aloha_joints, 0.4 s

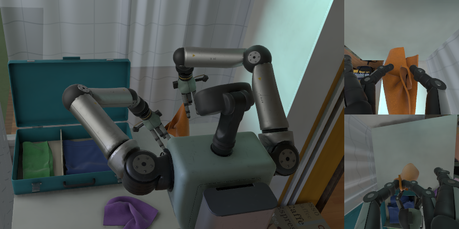R joints 138 -1 -131 84 -72 40 -19, 582 -85 411, 13 -26 -96, -99 -2 -13, 0, tips 0 -12 142, 23 77 145, 0 6 142, -23 89 140. L joints 107 33 -123 100 -25 19 -14, 580 9 243, 9 -63 -77, 100 4 8, 35, tips 0 27 145, 23 -102 129, 0 -25 147, -23 -102 129. Torso joints 785. Base. Camera -670 447 1320, 76 -28 -59, -26 -96 13
[1.876, 0.576, -2.147, 1.740, -0.433, 0.328, -0.248, 0.28, 0.000, 0.027, 0.145, 0.023, -0.102, 0.129, 0.000, -0.025, 0.147, -0.023, -0.102, 0.129, 2.403, -0.020, -2.283, 1.469, -1.256, 0.702, -0.333, 0.00, 0.000, -0.012, 0.142, 0.023, 0.077, 0.145, 0.000, 0.006, 0.142, -0.023, 0.089, 0.140, 0.785, 0.000, 0.000, 0.000]

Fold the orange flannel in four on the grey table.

[1.892, 0.652, -2.187, 1.752, -0.415, 0.373, -0.310, 0.28, 0.000, 0.027, 0.145, 0.023, -0.102, 0.129, 0.000, -0.025, 0.147, -0.023, -0.102, 0.129, 2.402, -0.020, -2.283, 1.469, -1.256, 0.701, -0.333, 0.00, 0.000, 0.010, 0.131, 0.023, 0.078, 0.145, 0.000, -0.023, 0.124, -0.023, 0.089, 0.140, 0.785, 0.000, 0.000, 0.000]
